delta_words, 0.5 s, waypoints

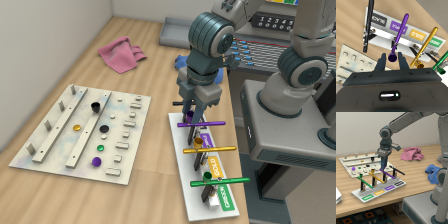R 100 403 408, -1 100 1, 53 1 -85, 33. Base. Camera 1341, 7 70 71, 100 -9 0

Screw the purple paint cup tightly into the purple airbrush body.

R right 0 cw 9 close 20 B500500500
